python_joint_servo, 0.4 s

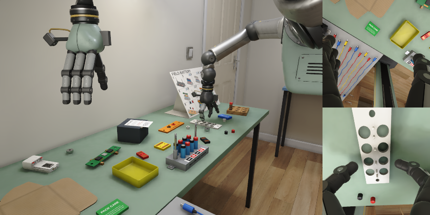R joints 97 58 -124 106 -62 -4 -126, 462 -353 43, 0 -1 -100, -15 -99 1, 61, tips 0 -40 139, 23 102 129, 0 38 140, -23 102 129. L joints 142 49 -142 97 -78 30 -123, 521 399 325, 0 0 -100, 35 -94 0, 126, tips 0 76 145, 23 -74 147, 0 -74 147, -23 -74 147. Torso joints 749. Base. Camera 129 783 428, 46 -85 -27, -88 -47 -1
right.servo_j([1.688, 1.017, -2.165, 1.853, -1.080, -0.078, -2.192])
right.gripper.move(0.061)
right.move_thumb(0.000, -0.040, 0.139)
right.move_index(0.023, 0.102, 0.129)
right.move_middle(0.000, 0.038, 0.140)
right.move_ring(-0.023, 0.102, 0.129)
left.servo_j([2.480, 0.848, -2.478, 1.686, -1.361, 0.532, -2.154])
left.gripper.move(0.126)
left.move_thumb(0.000, 0.076, 0.145)
left.move_index(0.023, -0.074, 0.147)
left.move_middle(0.000, -0.074, 0.147)
left.move_ring(-0.023, -0.074, 0.147)
torso.move(0.749)
base.move(0.000, 0.000, 0.000)

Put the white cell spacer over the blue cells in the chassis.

right.servo_j([1.679, 1.010, -2.164, 1.847, -1.073, -0.081, -2.191])
right.gripper.move(0.062)
right.move_thumb(0.000, -0.041, 0.139)
right.move_index(0.023, 0.103, 0.129)
right.move_middle(0.000, 0.039, 0.140)
right.move_ring(-0.023, 0.103, 0.129)
